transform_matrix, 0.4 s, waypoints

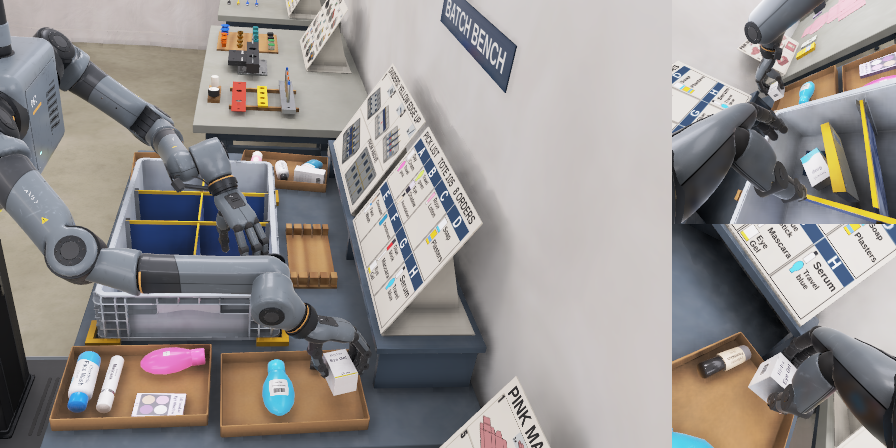R 741 -462 86, 21 -12 -97, 94 29 17, 41, tips 17 18 123, 26 75 125, 6 75 125, -15 76 121. L 541 -173 141, 8 -11 -99, -58 80 -13, 77, tips 16 0 124, 28 -94 125, 6 -94 125, -17 -93 121. Base. Camera 560 -1372 972, 14 84 -52, 99 -10 9
right matrix: -0.258 0.944 0.206 0.741 0.951 0.285 -0.115 -0.462 -0.167 0.166 -0.972 0.086; gripper: 0.041; thumb: 0.017 0.018 0.123; index: 0.026 0.075 0.125; middle: 0.006 0.075 0.125; ring: -0.015 0.076 0.121
left matrix: -0.808 -0.583 0.080 0.541 -0.589 0.801 -0.107 -0.173 -0.001 -0.133 -0.991 0.141; gripper: 0.077; thumb: 0.016 0.000 0.124; index: 0.028 -0.094 0.125; middle: 0.006 -0.094 0.125; ring: -0.017 -0.093 0.121
base: 0.000 0.000 0.000

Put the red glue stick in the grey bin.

right matrix: -0.218 0.953 0.208 0.714 0.962 0.246 -0.115 -0.431 -0.161 0.175 -0.971 0.163; gripper: 0.026; thumb: 0.018 0.045 0.117; index: 0.025 0.060 0.122; middle: 0.006 0.065 0.122; ring: -0.015 0.072 0.121
left matrix: -0.868 -0.493 0.055 0.520 -0.496 0.863 -0.095 -0.064 -0.001 -0.109 -0.994 0.158; thumb: 0.017 -0.001 0.124; index: 0.028 -0.093 0.125; ring: -0.017 -0.094 0.121
